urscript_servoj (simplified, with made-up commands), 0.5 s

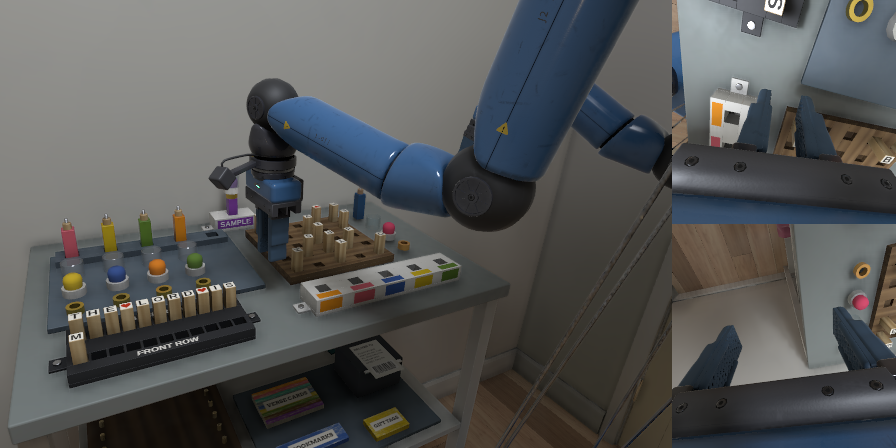R joints -19 5 117 0 -111 19, 455 -85 1028, 17 6 -98, -1 100 6, 94. L joints 25 6 99 0 -105 -110, 433 380 937, 0 0 -100, 100 8 0, 27. Torso joints 808. Base. Camera -182 630 1255, 79 -47 -38, -49 -87 6
right: servoj([-0.3338, 0.0853, 2.0342, 0.0008, -1.9426, 0.3318])
right: rq_move(0)
left: servoj([0.4329, 0.0976, 1.7338, -0.0038, -1.8293, -1.9247])
left: rq_move(181)
set_torso([0.808])
set_base([0.000, 0.000, 0.0000])

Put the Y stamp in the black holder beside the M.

left: servoj([0.0979, 0.0995, 1.7218, 0.0020, -1.8230, -1.5391])
set_base([0.000, 0.000, -0.0001])
